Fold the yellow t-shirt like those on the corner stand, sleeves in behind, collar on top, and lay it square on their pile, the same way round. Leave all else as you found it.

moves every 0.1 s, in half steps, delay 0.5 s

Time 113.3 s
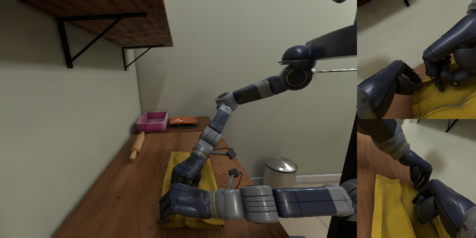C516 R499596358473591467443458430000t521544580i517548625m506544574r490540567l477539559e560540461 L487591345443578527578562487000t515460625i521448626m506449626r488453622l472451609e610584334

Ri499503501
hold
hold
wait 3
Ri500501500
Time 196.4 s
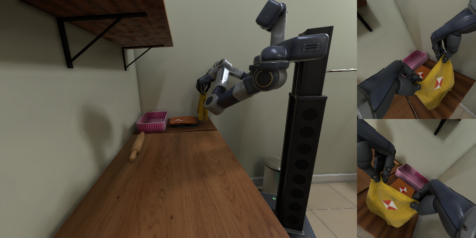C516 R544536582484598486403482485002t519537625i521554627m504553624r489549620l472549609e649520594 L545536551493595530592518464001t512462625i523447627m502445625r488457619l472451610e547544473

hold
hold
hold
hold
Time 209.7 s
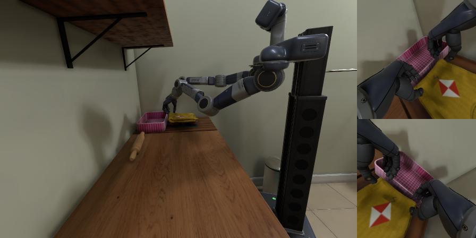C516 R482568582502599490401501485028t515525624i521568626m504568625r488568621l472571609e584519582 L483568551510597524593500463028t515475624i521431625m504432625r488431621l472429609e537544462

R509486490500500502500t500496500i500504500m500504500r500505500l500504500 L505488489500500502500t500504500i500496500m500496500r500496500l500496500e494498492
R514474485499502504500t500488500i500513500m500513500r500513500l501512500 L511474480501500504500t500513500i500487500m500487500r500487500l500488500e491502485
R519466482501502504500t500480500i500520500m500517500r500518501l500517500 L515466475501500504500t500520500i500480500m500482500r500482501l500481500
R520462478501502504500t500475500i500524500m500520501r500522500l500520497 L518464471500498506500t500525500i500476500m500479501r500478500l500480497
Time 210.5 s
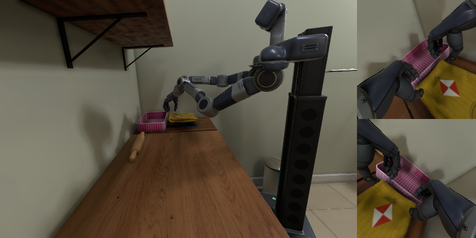C516 R484563580497599489401495486038t515520624i521574626m504573626r488574621l472576609e589519585 L485563550504597524593505464038t515480624i521426626m504426626r488426622l472424609e537545460

R530468464499504504500l500501500 L523470458499500504500
R531470460499504504500 L525470457
R533472461500504502500 L526470455499500504500
R535472459500504502500e522476510 L526472453
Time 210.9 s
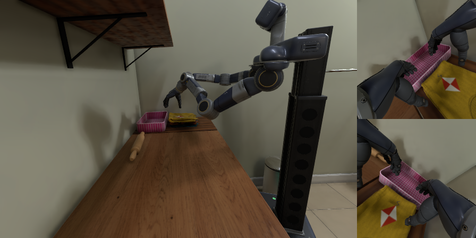C516 R488556576493599489401492488085t515496625i521598626m504596626r488596622l472596607e595517589 L488556544500597524593509465086t515504625i521403626m504404626r488404622l473406607e536547456

R536472456500506502500 L527472451497502503500
R537472454500506502500 L527472449497502503500
R535472453501506504500 L529472450e494500476
R537474452499506504500 L530476448500502502500
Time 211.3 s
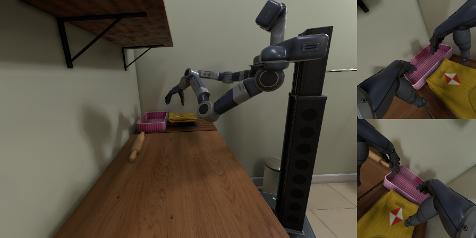C516 R495549568489599489401488491090t515494625i521599626m504599625r488600622l472600605e602514592 L493549535496597523593512465090t515506625i521400625m504401626r488400622l473404607e535549452

R537476452500506502500 L528478447497502503500
R537478452500506500500 L528480447497502503500
R537480452500506500500 L528480447500504502500
R538482450500504502500 L530482446
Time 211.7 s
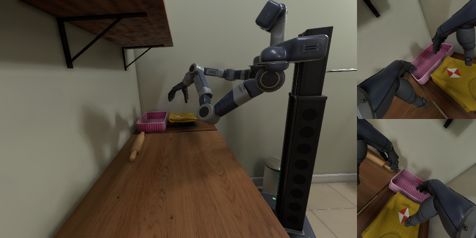C516 R502543559487599489401486495090t515494625i521599626m504599625r488600622l472600605e608508594 L499543525493597522592515464090t515506625i521400625m504401626r488400622l473404607e535552448

R535484451500504502500e501474496 L528484447498502501500
R535488453500506500500e495474495 L527488449498502501500
R535490453500506500500e490496498 L527490451498504500500
R532492455500504500500e482514497 L525492451498504500500
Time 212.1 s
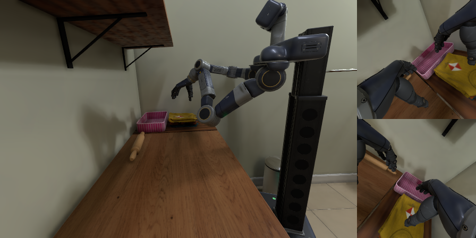C516 R510538549484598490401484500090t515494625i521599626m504599625r488600622l472600605e611503595 L505538514491597521591517463090t515506625i521400625m504401626r488400622l473404607e534553443

R529494458500504500500e481508495 L522494454e486492457
R528496462500504500500 L519496457500502500500e475478436
R526496463500504500500 L519498459500504500500e478476439
R522498469500504500500 L517498465498504500500e486484451
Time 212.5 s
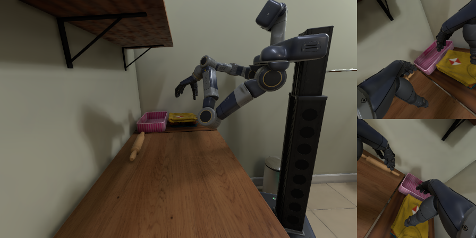C516 R517535541483598490402483504090t515494625i521599626m504599625r488600622l472600605e612498595 L510535504490597521590518461090t515506625i521400625m504401626r488400622l473404607e534554439

R513498483 L511498480e492490473
hold
L502500500500500500500
L500498500
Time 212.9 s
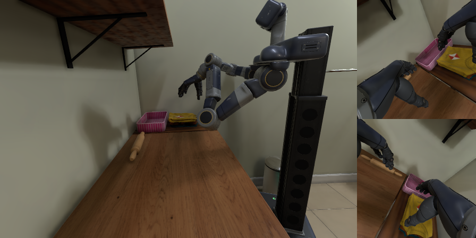C516 R524533531482598491402483508090t515494625i521599626m504599625r488600622l472600605e609499594 L515534493490597521589518459090t515506625i521400625m504401626r488400622l473404607e531553430

hold
hold
hold
hold
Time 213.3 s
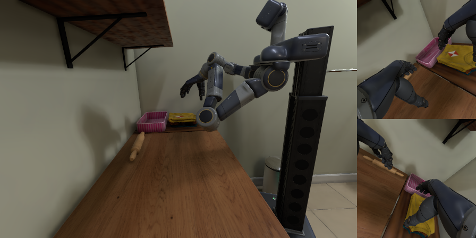C516 R527533526482598491402482510090t515494625i521599626m504599625r488600622l472600605e607497593 L518534488491598520589517457090t515506625i521400625m504401626r488400622l473404607e529551424

hold
hold
hold
hold
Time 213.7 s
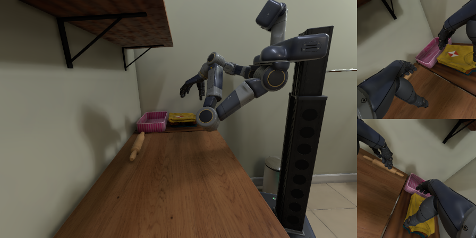C516 R527533527482598491402483510090t515494625i521599626m504599625r488600622l472600605e607497593 L518533488491598520589517457090t515506625i521400625m504401626r488400622l473404607e529551424

hold
hold
hold
hold
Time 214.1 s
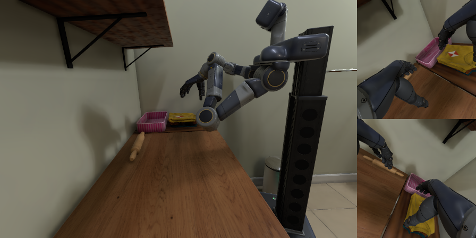C516 R527533527482598491402483510090t515494625i521599626m504599625r488600622l472600605e607497593 L518533489491598520589517457090t515506625i521400625m504401626r488400622l473404607e529551424

done
